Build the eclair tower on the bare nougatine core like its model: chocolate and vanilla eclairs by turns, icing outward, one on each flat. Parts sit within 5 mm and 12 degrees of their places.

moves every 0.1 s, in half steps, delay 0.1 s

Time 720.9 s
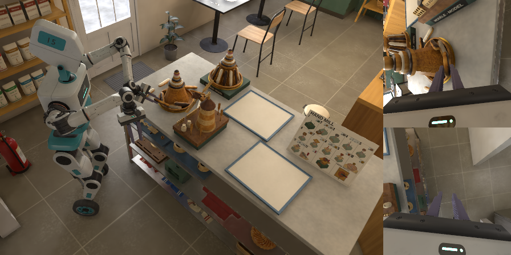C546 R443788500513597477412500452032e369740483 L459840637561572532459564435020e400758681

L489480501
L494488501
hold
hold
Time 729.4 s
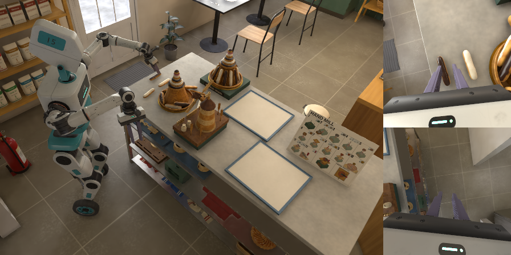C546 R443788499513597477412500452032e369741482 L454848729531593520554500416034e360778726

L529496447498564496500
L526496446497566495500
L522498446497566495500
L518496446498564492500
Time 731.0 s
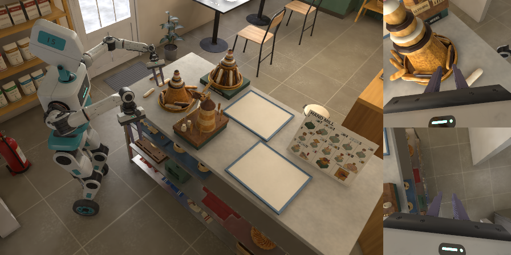C546 R443788499513597477412500452032e369740482 L463842678522577439404505472034e373784720

L502526468496522497500
L501518484497510499500
hold
L500500500
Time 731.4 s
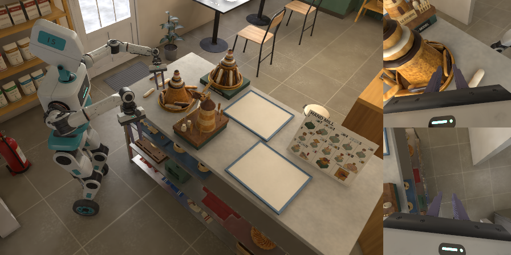C546 R443788500513597477412500452032e369740482 L463845674516575435402505482034e378786717

L500500500502500499500
hold
L500500500500500500500
hold
hold
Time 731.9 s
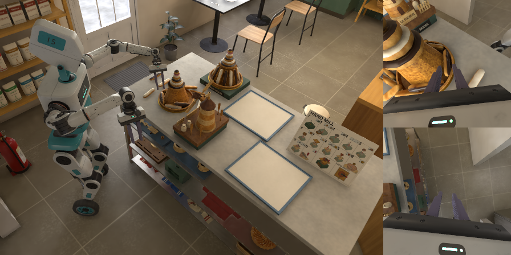C546 R443788500513597477412500452032e369740482 L463845674516575436402506482034e378786717

L503510510488506506500
L505518518476510510500
L504518512481508507500
L502514499
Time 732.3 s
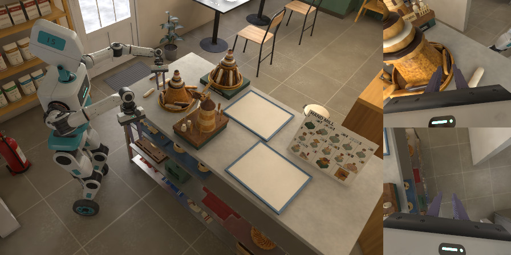C546 R443788500513597477412500452032e369740482 L464848676509567427401499487034e385791711

L501516493
L500520491
L503522492
L501520493
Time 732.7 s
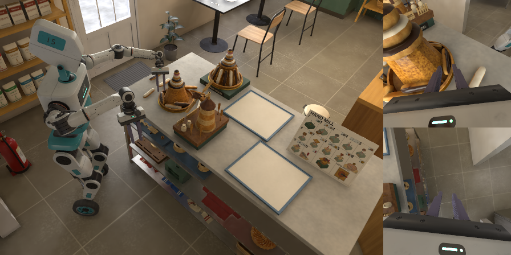C546 R443788500513597477412500452032e369740482 L464852674509568427401499487034e386792710

L501516493
L500510496499500498496
L501506497
hold
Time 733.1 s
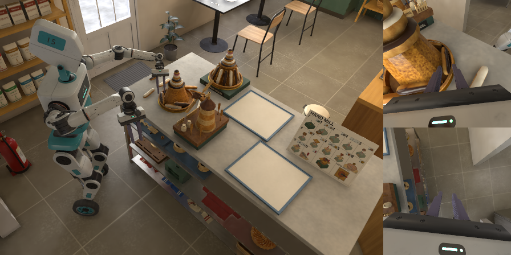C546 R443788500513597477412500452032e369740482 L464855673509567427401500487032e386794710

L502502499500500500496
L499502498
L497502499501500502496
hold
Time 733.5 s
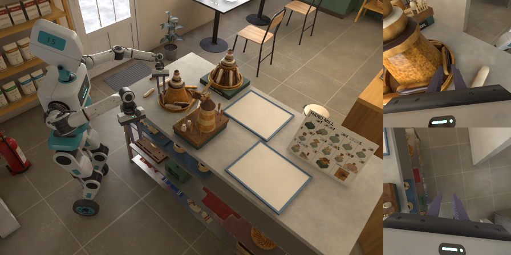C546 R443788499513597477412500452032e369740482 L465855673509567427401500487025e386794710

L497500499500500500496
hold
L496500500499500503496
hold
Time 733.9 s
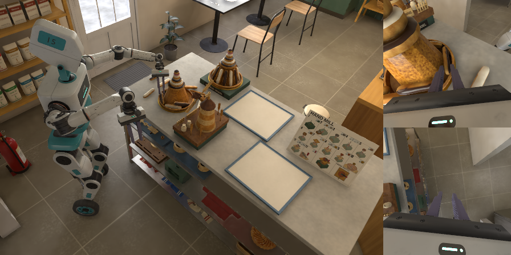C546 R443788500513597477412500452032e369740482 L464855673510567427401499487020e385794710

L498502501500502500500
L498502501500502500496
hold
L498500501
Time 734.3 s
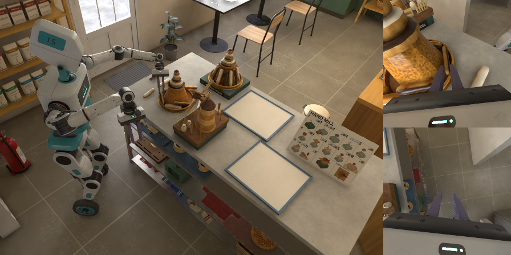C546 R443788499513597477412500452032e369740482 L464855673509567426401499487018e386794709

L498496501504500500496
L498492501510500502500
L498486501515498503500e496468509
L500480500520498503500
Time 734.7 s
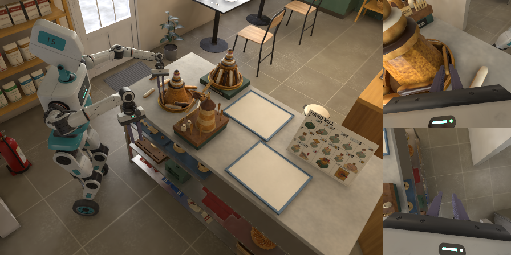C546 R443788499513597477412500452032e369741482 L464854673508572431401499487016e385790711

L498476501524496503496
L496474502526496503500
L495476507524496503497
L496486506515496503500
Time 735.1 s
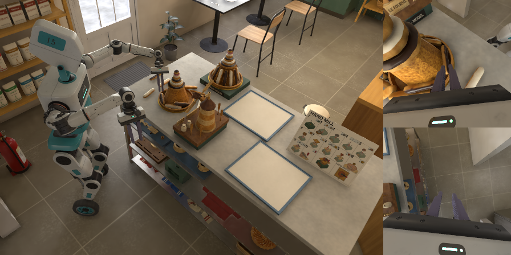C546 R443788499513597477412500452032e369741482 L463848674508584446401499484008e383782713

L498496501505498502497
L500500500
hold
hold
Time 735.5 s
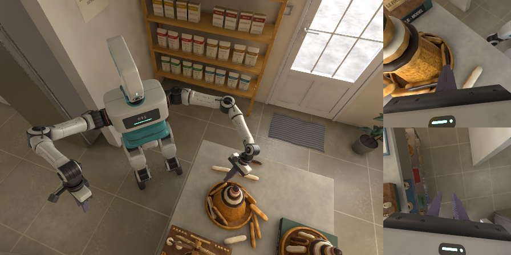C555 R379743317484597479420500560032e333696378 L547803370456585471444499583000e550736459

L500502502496500504540
L500502504493500510540
L500504506491500513540
L500504508491500513540
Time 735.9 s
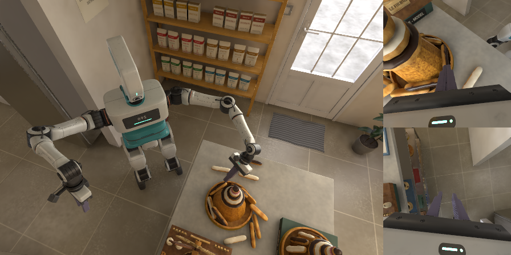C555 R379743317484597479420500560032e333696378 L547803371451581468444499583021e550738461

L500502506491500513534
L498502506491500513500
L498504506491500513500
L500502506491500513500
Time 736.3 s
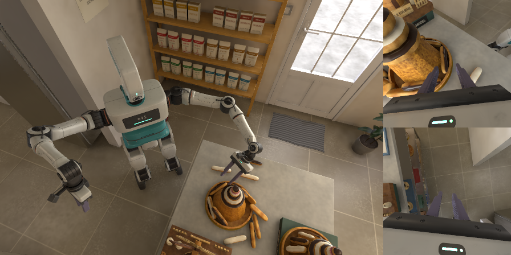C555 R379743317484597479420500560032e333696378 L547804372444574462444500583055e551742464

hold
hold
hold
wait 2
L496518498500502500500
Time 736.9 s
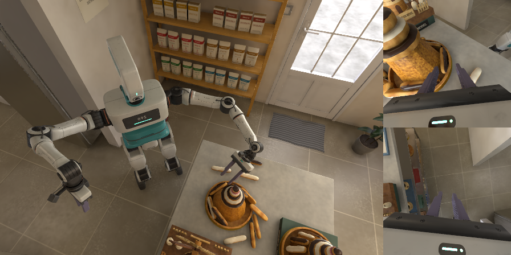C555 R379743317484597479420500561032e333696378 L547804373441571461444500583055e551743464

L492534496
L492538496
L494532496
L496522496
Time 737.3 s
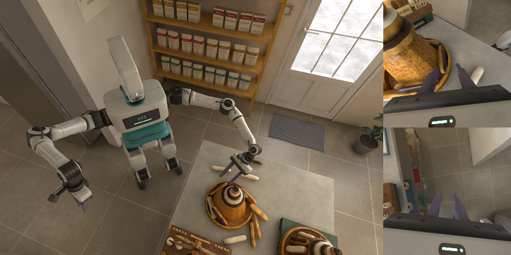C555 R379743317484597479420500560032e333696378 L545810372441571461445500584055e550746463

L496514498
L498506502
L496500504
L496496506500498500500
